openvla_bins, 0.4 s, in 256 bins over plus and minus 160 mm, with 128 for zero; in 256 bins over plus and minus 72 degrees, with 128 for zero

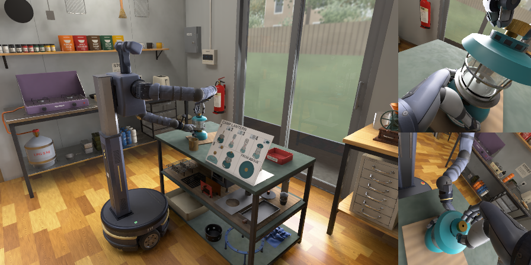R 3 -154 1985, 1 94 35, -87 -16 46, 35, tips 15 22 124, 21 72 125, 4 72 125, -13 73 121, -27 74 109. L -6 8 2050, 78 63 -8, -35 32 -88, 96, tips 16 20 119, 22 -110 122, 4 -112 123, -11 -110 121, -28 -102 103. Base. Camera 1503, -1 -94 -35

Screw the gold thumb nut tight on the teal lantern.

127 127 128 128 85 112 66 128 128 128 128 124 128 128 123 128 128 124 128 128 123 128 128 128 128 128 128 128 255 128 128 128 128 128 128 128 128 128 128 128 128 128 128 128 128 128 128
